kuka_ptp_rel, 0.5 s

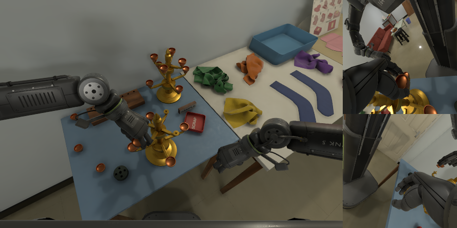R joints 79 71 -115 128 -80 42 116, 293 -181 182, 0 0 -100, -26 97 0, 20, tips 13 23 105, 20 56 105, 5 56 106, -8 34 55, -18 33 50. L joints 81 55 -94 123 109 -60 -57, 345 103 275, 0 0 -100, 45 89 0, 32, tips 13 -16 105, 20 -60 106, 5 -61 105, -9 -35 47, -18 -35 43. Torso joints 868. Base. Head 0 54. Camera 126 0 728, 58 0 -81, 0 -100 0

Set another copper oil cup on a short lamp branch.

R: PTP_REL {A1 -0.01, A2 0.06, A3 -0.01, A4 0.05, A5 -0.04, A6 -0.02, A7 0.00}
R: GRIP(20.7)
L: PTP_REL {A1 -1.75, A2 -3.35, A3 -0.13, A4 -3.28, A5 -1.25, A6 0.56, A7 -0.69}
L: GRIP(17.6)
